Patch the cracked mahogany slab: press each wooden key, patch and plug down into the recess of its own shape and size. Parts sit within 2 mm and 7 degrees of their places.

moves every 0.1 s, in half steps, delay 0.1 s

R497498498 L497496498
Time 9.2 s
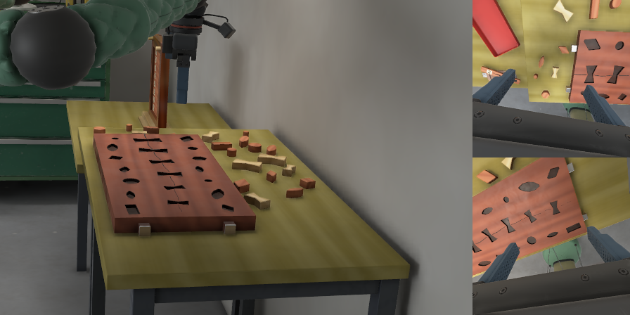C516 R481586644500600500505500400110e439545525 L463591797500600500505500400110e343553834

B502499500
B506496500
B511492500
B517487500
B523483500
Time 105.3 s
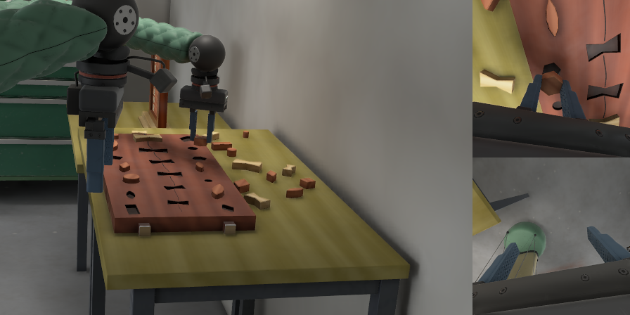C516 R462586508500600500505500400110e373562424 L490631723500600500401500517030e395571806

L499514502501502498500
L497530501
L497540501500502500500e509510496
L497534501e508504498
L499526502
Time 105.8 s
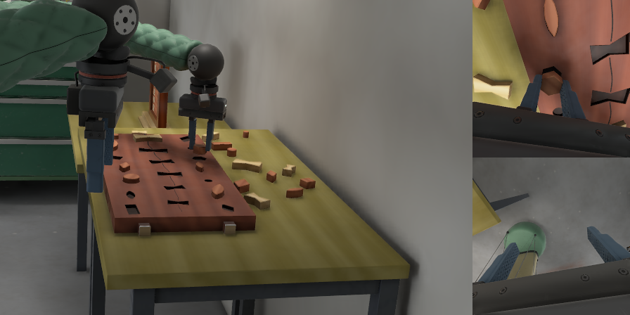C516 R462586508500600500505500400110e373562424 L490637723500600500402500518030e395572806

L497520501
L497520501
L497526501
L499532502500500500500
L499532502
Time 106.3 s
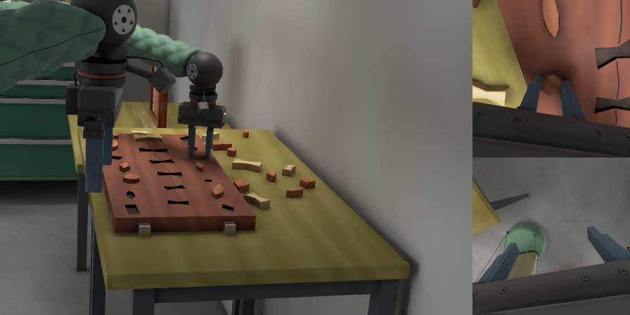C516 R462586507500600500505500400110e373562424 L490641723500600501402500518030e396573806

L498528503
L498528503
hold
hold
L498512503
L498498503
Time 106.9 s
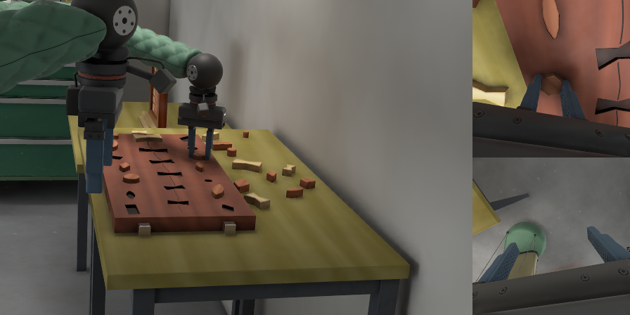C516 R462586507500600500505500400110e374562424 L490641723500600500402500518030e396573806

L498496503
L498494503
hold
hold
L499498502
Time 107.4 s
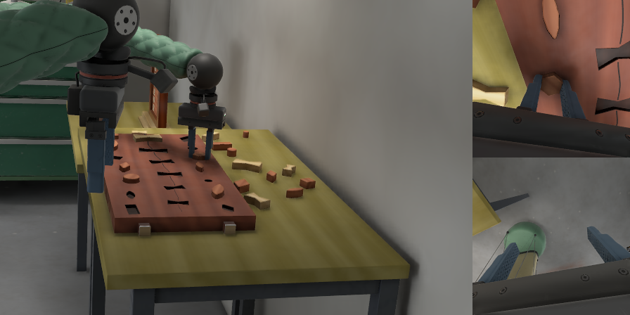C516 R462586508500600500505500400110e373562424 L490641723500600500402500518030e396573806

L499500502500500500513
hold
hold
L499500502
L499496502
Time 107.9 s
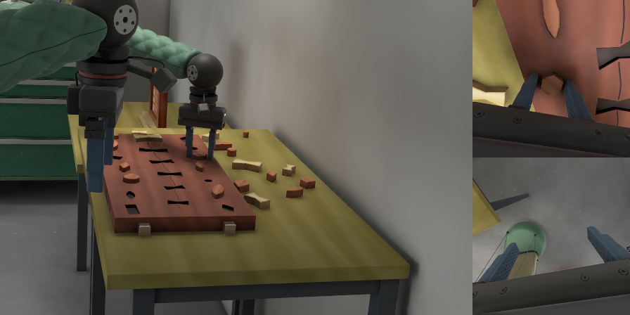C516 R462586508500600500505500400110e373562424 L490642723500600500402500518043e396573806

L497486501
L499472502
L503454502
L515446506500500500540
L547462518500502500540
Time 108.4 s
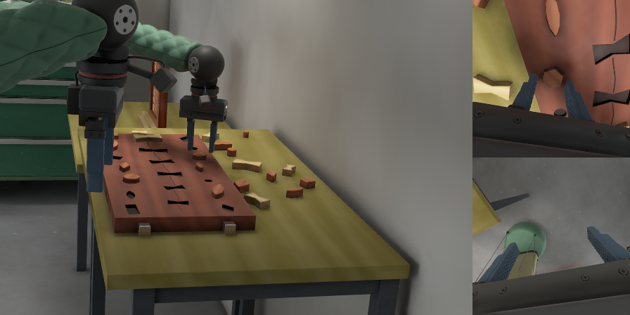C516 R462586508500600500505500400110e373562424 L491635723500600500402500518043e395572806

L582484531500502500540e550494481
L601498537500502500540
L601500537500504500520
L584504530
L565508523501504498500
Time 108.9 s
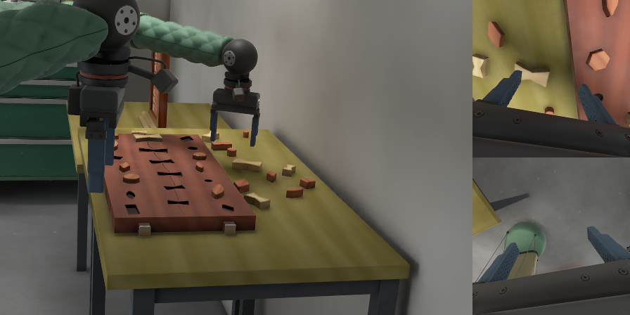C516 R463586508500600500505500400110e373562424 L513633731499600500402499521091e406571802

L539512516501504498500
L521512512
L507508504
hold
hold
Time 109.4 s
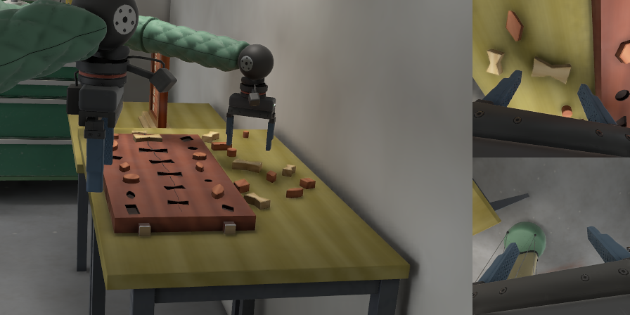C516 R462586508500600500505500400110e373562424 L521635734500600500403500522091e412573799

hold
L499512502
L499528502
L497540501e507510495
L497542501
L497536501
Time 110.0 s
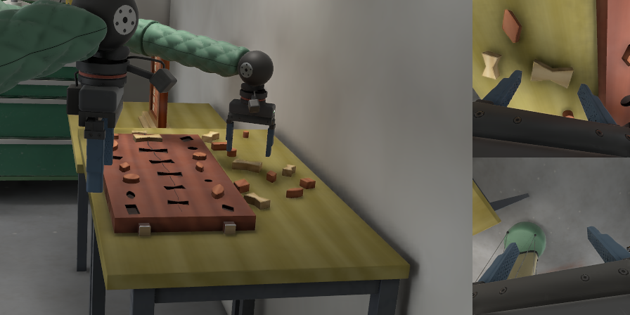C516 R462586508500600500505500400110e373562424 L521640734500600500403500522091e412574798

L497526501
L499514502
L499508502
hold
hold
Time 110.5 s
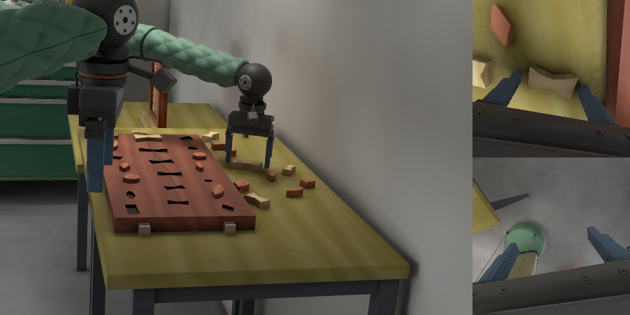C516 R462586508500600500505500400110e373562424 L521647734500600500403500522091e413576798

L497498501498500499460
L497498501498500499460
L497498501500500500460
L500496500500500500460
L500496500500500500490
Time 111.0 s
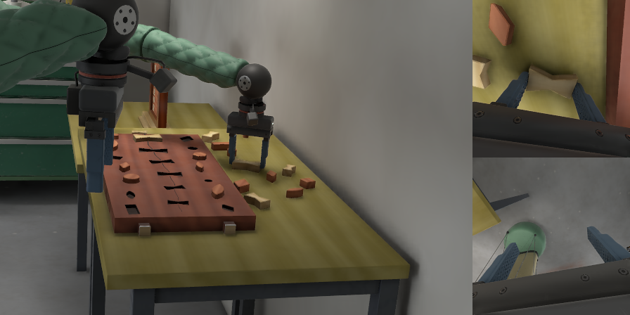C516 R462586508500600500505500400110e373562424 L521648734500600500403500522070e412576798

L497498501500500500490
L497498501500500500490
hold
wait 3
L497484501
L495468501
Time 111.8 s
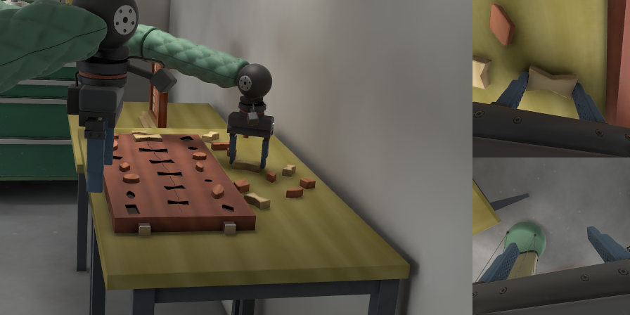C516 R462586508500600500505500400110e373562424 L521647734500600500403500522069e413576798

L479448500500496500500
L459440499500492500500
L431438500500488500500e457478523
L407444502500484500500e439478530
L392458500500482500500e425484533
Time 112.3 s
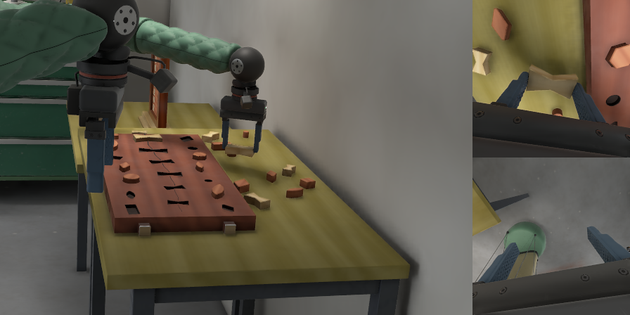C516 R462586508500600500505500400110e372562424 L513636734500600500402500518069e406572802

L383472499499482502500e422490531
L380488500499482502500e419492529
L382496501499482502500
L381500498499482502500
L384502498499484502500
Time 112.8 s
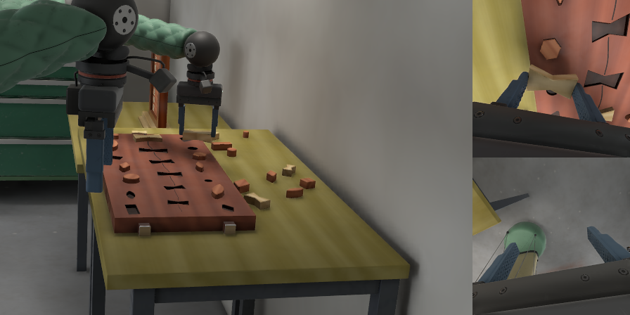C516 R462586508500600500505500400110e373562424 L485630734501600500400501502069e384569810

L399506500499484502500
L421506501499484502500
L449508501500488500500
L469510498500492500500
L487506499
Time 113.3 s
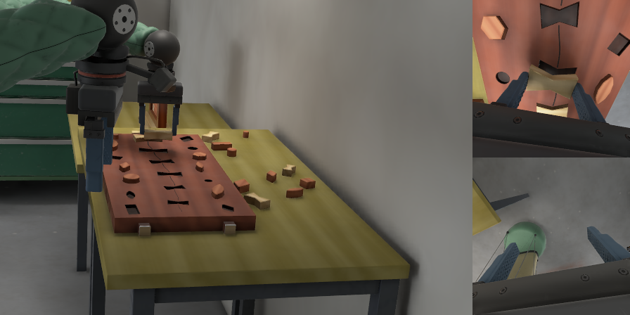C516 R462586508500600500505500400110e373562424 L462631733501600500401501488069e365568814

hold
hold
hold
L497510501
L497524501
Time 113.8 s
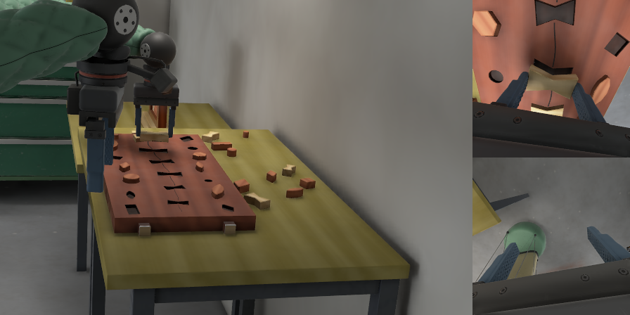C516 R462586508500600500505500400110e373562424 L460632733500600500401500486069e363568814

L497530501
L497524501
L497520501
L497518501
L498520499
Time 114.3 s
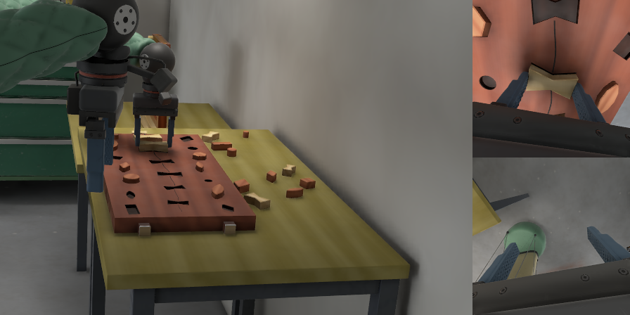C516 R462586508500600500505500400110e373562424 L460639734500600500401500486069e364569814

L498526499
L498530499
L499530502
hold
hold
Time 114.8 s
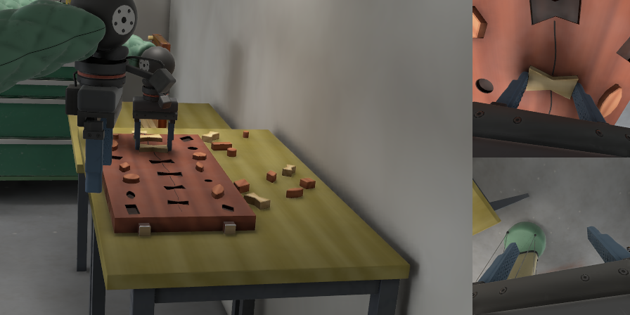C516 R462586507500600500505500400110e373562424 L460641733500600500401500486070e364570814

hold
hold
L497512501
L497498501
L497496501
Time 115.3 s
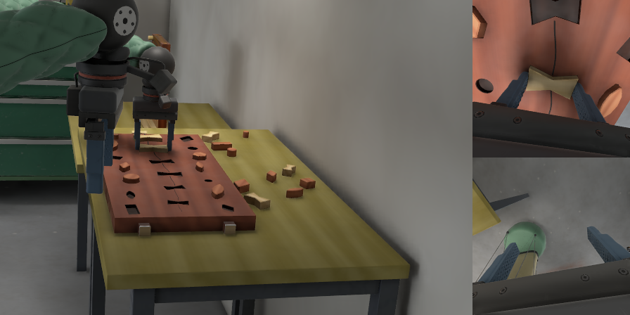C516 R462586508500600500505500400110e374562424 L460641733500600500401500486069e364570814

hold
hold
hold
L499498502
L499500502500500500513
hold
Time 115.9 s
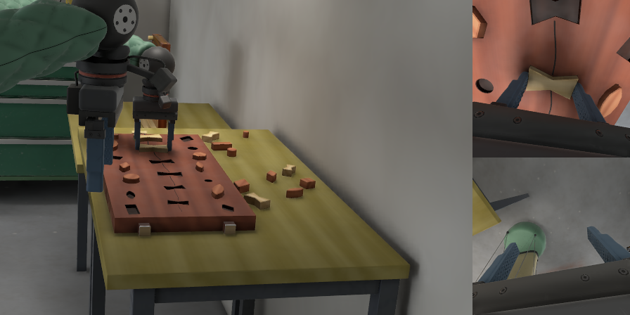C516 R462586508500600500505500400110e373562424 L460641733500600500401500486069e364570814

hold
hold
hold
L498486499
L499472502
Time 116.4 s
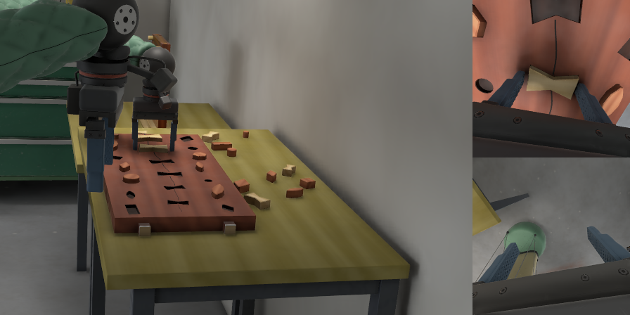C516 R462586508500600500505500400110e373562424 L460642734500600500401500486082e364570814

L504458509e504488500
L513454521500500500460
L535464548500498500460
L552484569500498500460
L562494584500496500472
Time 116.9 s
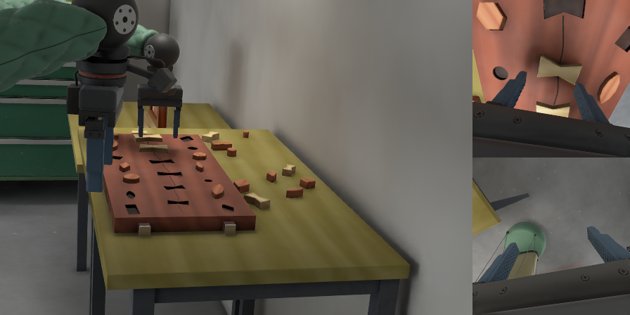C516 R462586508500600500505500400110e373562424 L464633738500600500401500486066e363568814

L566496586500494500500
L564496585500494500500
L562498584501494498500
L561498586501494498500
L562498584
